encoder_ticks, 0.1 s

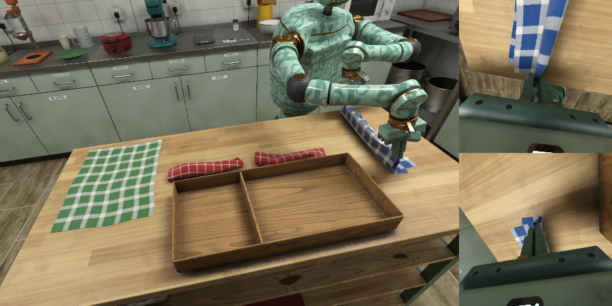R joints 94 40 -75 72 114 -100 94, 654 -267 75, 17 16 -97, -52 -83 -22, 2. L joints 96 -5 -85 107 133 -131 -53, 336 -69 76, 4 11 -99, -53 -84 -12, 11. Torso joints 227. Base. Camera 837 -1034 606, -65 43 -63, 59 81 -6
3116,2502,1194,2866,3346,910,3115,2,3142,1987,1078,3266,3559,559,1450,11,227,0,0,2048

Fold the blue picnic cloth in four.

3091,2523,1206,2867,3350,930,3079,0,3122,1963,1058,3250,3530,564,1454,6,227,0,0,2048
